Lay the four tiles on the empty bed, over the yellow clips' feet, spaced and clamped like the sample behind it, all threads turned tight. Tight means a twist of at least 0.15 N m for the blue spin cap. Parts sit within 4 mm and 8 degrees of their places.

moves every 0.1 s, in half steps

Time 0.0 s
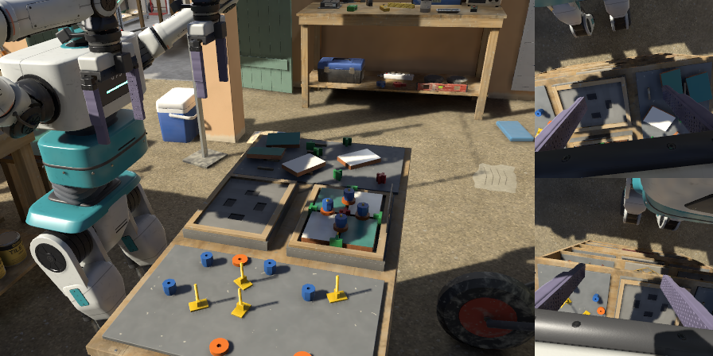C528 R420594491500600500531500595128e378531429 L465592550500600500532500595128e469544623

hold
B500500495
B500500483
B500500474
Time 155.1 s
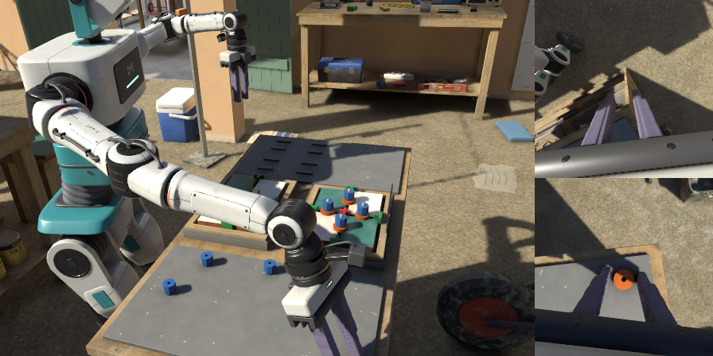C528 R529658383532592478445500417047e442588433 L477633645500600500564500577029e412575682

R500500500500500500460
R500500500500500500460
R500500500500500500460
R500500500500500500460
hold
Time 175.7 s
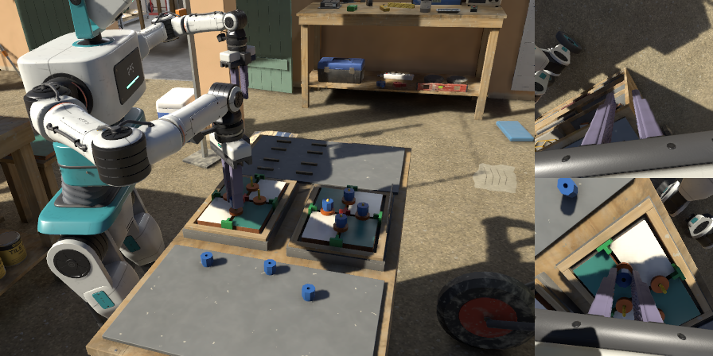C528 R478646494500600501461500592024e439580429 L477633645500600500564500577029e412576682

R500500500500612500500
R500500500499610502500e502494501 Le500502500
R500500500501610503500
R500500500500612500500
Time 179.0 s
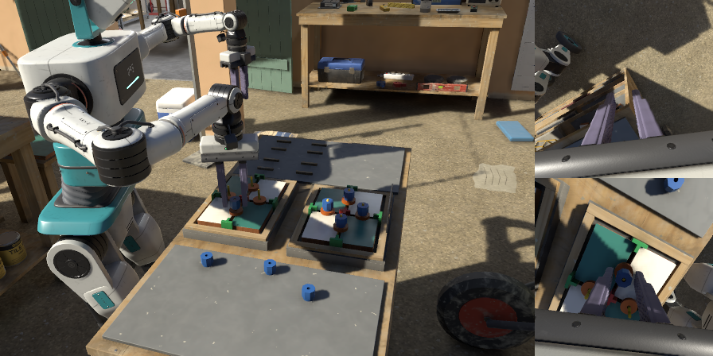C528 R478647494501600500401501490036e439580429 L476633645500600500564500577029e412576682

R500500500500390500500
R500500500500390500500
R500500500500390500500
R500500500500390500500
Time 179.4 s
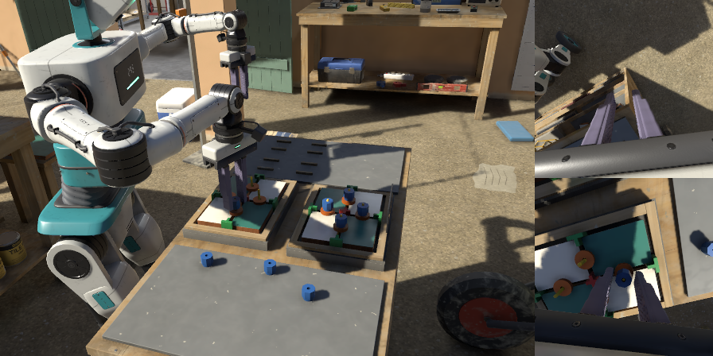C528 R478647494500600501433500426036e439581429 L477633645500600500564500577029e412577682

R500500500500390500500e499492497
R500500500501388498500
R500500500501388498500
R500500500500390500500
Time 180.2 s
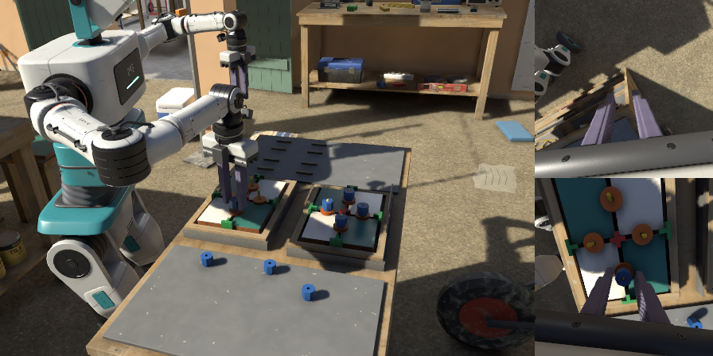C528 R478647494500600501586501449036e439580429 L477633645500600500564500577029e412576682

R500500500498388499500
R500502500500390500500
R500500500500390500500
R500500500501390498500
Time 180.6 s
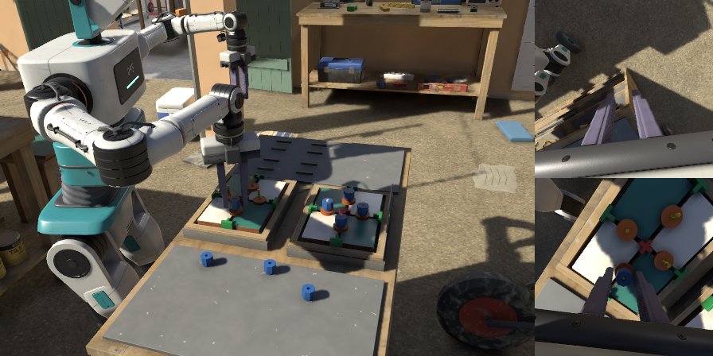C528 R478647494500600500595500530036e439581429 L477633645500600500564500577029e412576682

R500500500501390498500e500492500
R500500500500390500500
R500500500498388499500
R500500500500388500500
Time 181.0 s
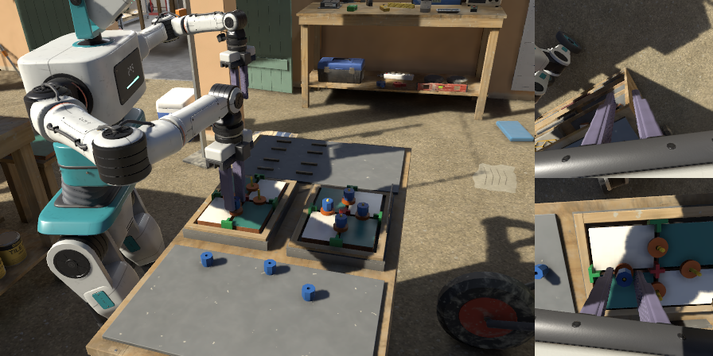C528 R478647494500600500541500591036e439580429 L477633645500600500564500577029e412576682

R500500500500390500500
R500500500500390500500
R500500500500390500500
R500500500501396498464e500492500
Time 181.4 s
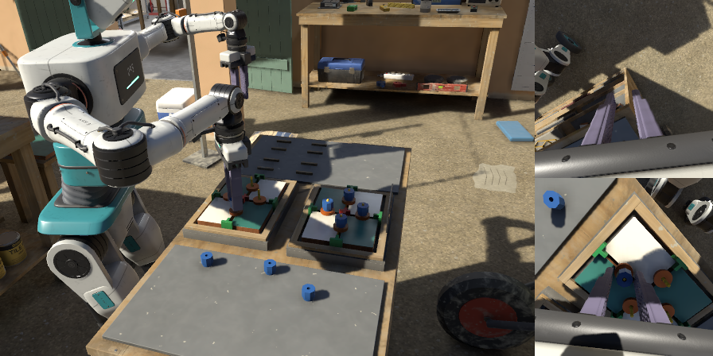C528 R478647494500600501461499592036e439581429 L477633645500600500564500577029e412576682

R500500500501424498500
R500500500498456499500
R500500500498482499500
R500500500500502500500
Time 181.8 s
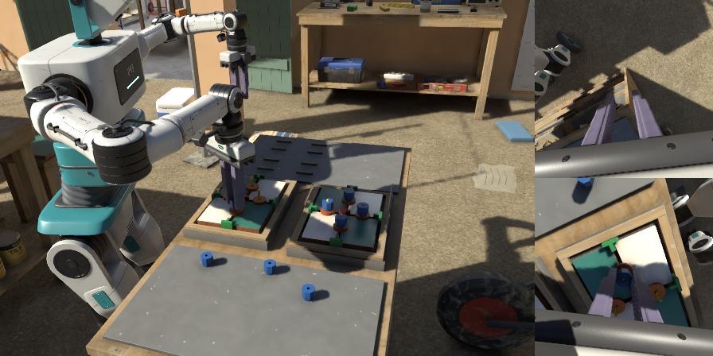C528 R478647494501600500436500577024e439580429 L477633645500600500564500577029e412576682

R500500500502546501500
R500500500500588500500
R500500500500608500500
R500500500500610500500
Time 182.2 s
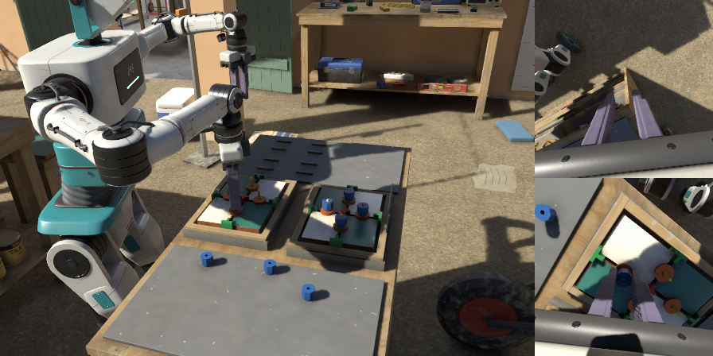C528 R478647494501600500495500600024e439580429 L477633645500600500564500577029e412576682

R500500500502610501500
R500500500502612501500e500496500
R500500500502612501500
R500500500499610502500
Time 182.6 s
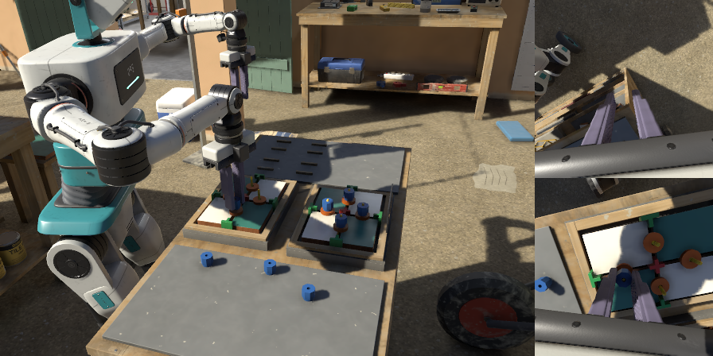C528 R478647494500600501571499570024e439580429 L477633645500600500564500577029e412576682

R500500500499610502500
R500500500500612500500
R500500500500612500500e498494496
R500500500500610500500
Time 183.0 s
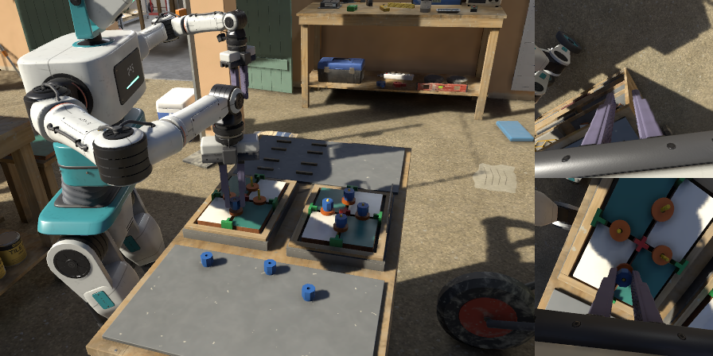C528 R478647494500600500600500494024e439580429 L477633645500600500564500577029e412576682

R500500500500610500500
R500500500500610500500
R501500498500610500500
R501500498500612500500
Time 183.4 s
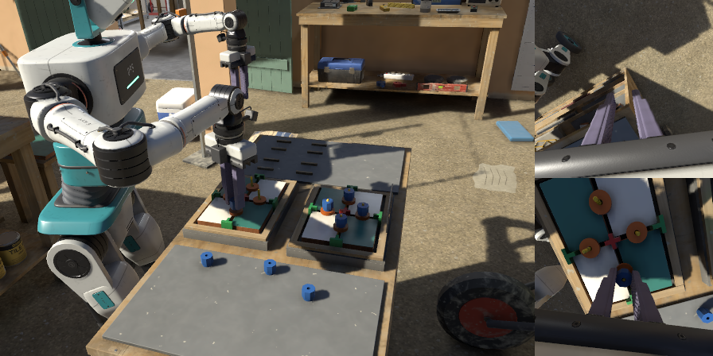C528 R478647494500600501563501422024e439581429 L477633645500600500564500577029e412576682

R500500500500612500500e500496500
R500500500500610500500
R500500500500610500500
R500500500499612502500
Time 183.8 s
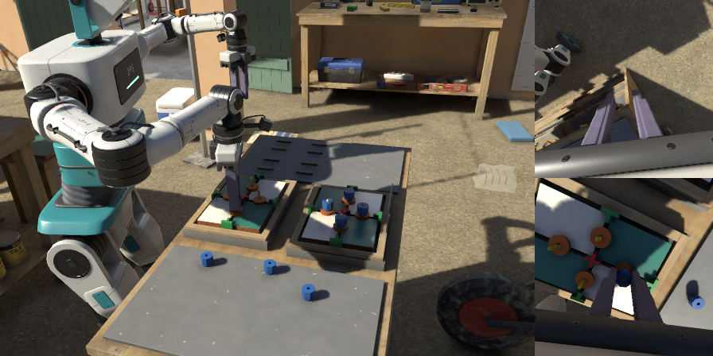C528 R478647494500600501484501401024e438581429 L477633645500600500564500577029e412576682

R500500500499612502500
R500500500500610500500e500496500
R500500500500610500500
R501500498499610502500
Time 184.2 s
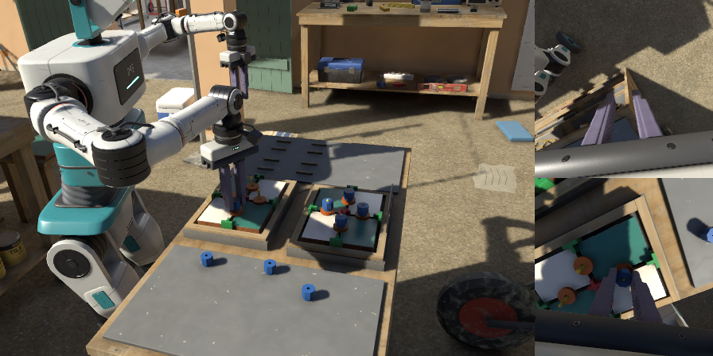C528 R478647494500600501416501446024e438581429 L476633645500600500564500577029e412576682

R501500498499612502500
R500500500500606500512
R500500500500580500500
R500500500500550500500e500496500
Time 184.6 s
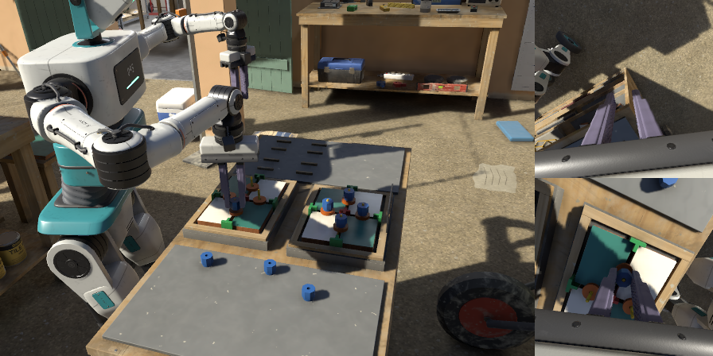C528 R478647494500600501401500511024e438582429 L477633645500600500564500577029e412576682

R500500500500524500500
hold
hold
hold
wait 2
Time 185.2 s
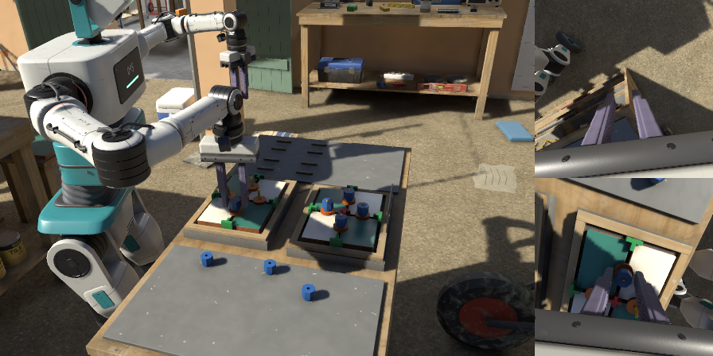C528 R478648494501600501401500517036e438581429 L477633645500600500564500577029e412576682

R500500500500454500500
R500500500500406500500
R500500500500390500500
R500500500498390499500
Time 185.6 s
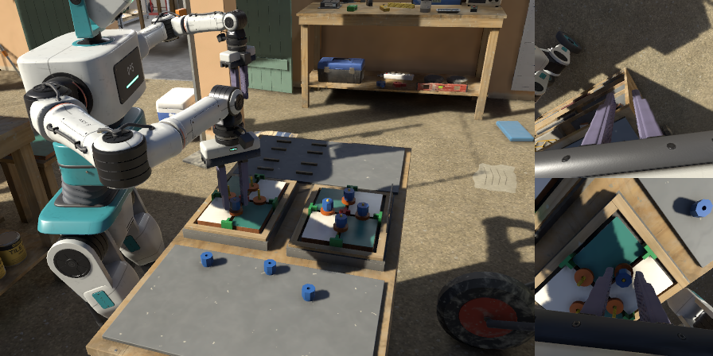C528 R478647494500600501411500454036e439581429 L477633645500600500564500577029e412576682

R500500500499390497500e500494500
R500500500501390498500
R500500500500390500500
R500500500500388500500
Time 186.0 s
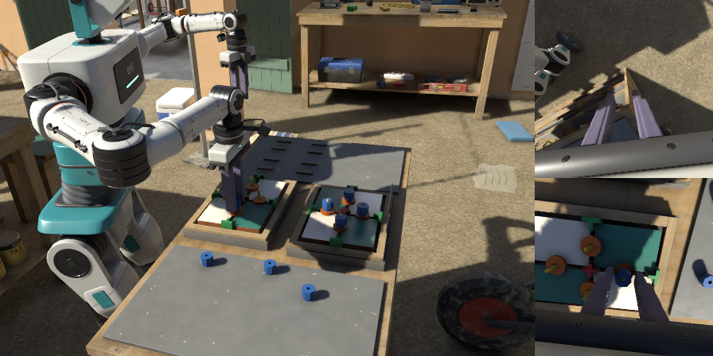C528 R478648494500600501475501403036e439581429 L477633645500600500564500577029e412576682

R500500500500388500500
R500500500500390500500
R500500500501390498500e500494500
R500500500501390498500
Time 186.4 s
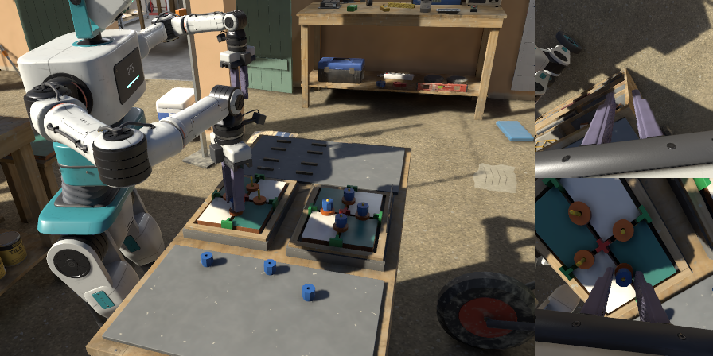C528 R478648494500600501555501417036e439581429 L476633645500600500564500577029e412576682

R500498500501390498500
R500500500500388500500
R500502500498388499500
R500500500498390499500e499494497
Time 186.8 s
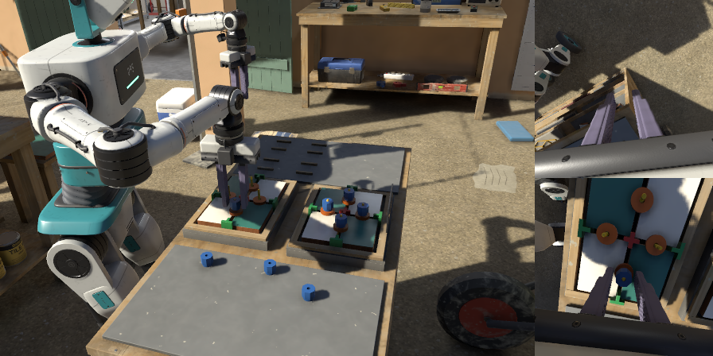C528 R478648494500600500597500476036e439581429 L477633645500600500564500577029e412576682

R500500500500390500500
R500500500500390500500
R500500500500390500500
R500500500500390500500
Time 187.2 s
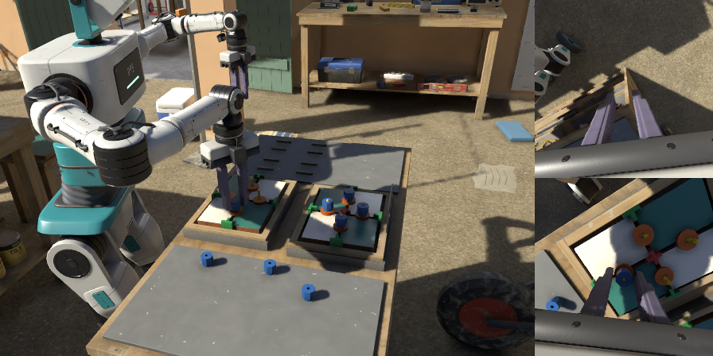C528 R478647494500600500577500564036e439580429 L477633645500600500564500577029e412576682

R500500500500388500500
R500500500500388500500e499492497
R500500500501390498500
R500500500501390498500
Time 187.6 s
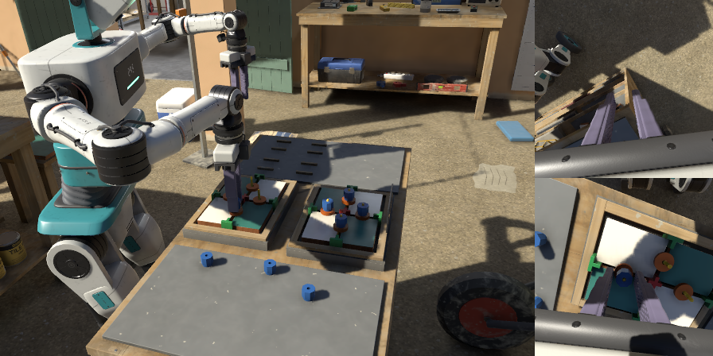C528 R478647494500600501504499600036e439580429 L477633645500600500564500577029e412576682

R500500500500390500500
R501500498498396499464
R500500500498424499500
R500500500500456500500
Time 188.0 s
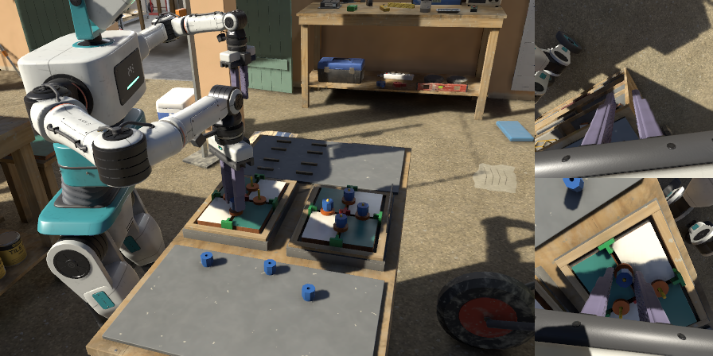C528 R478647494500600500442500581026e439581429 L477633645500600500564500577029e412576682

R500500500500480500500
R500500500500502500500
R500500500500546500500
R500500500500590500500e502492501
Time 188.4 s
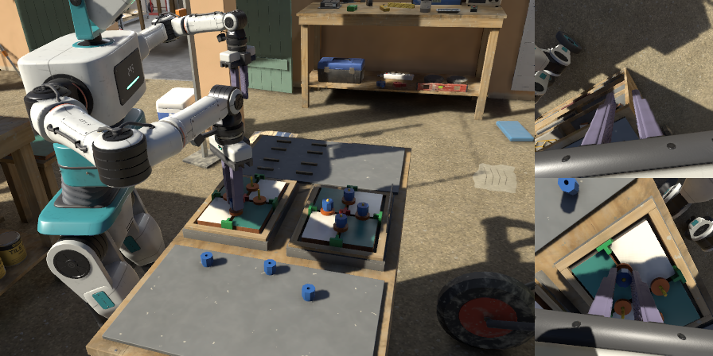C528 R478647494500600501458500591024e439581429 L477633645500600500564500577029e412576682

R500500500500608500500
R500500500500610500500
R500500500500610500500
R501500498502612501500
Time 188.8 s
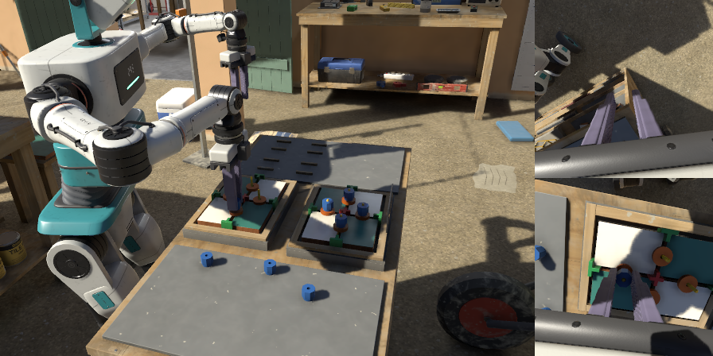C528 R477648494500600500529500596024e439580429 L477633645500600500564500577029e412576682

R501500498502612501500
R501500498499610502500
R500500500499610502500e502494501
R500500500500612500500
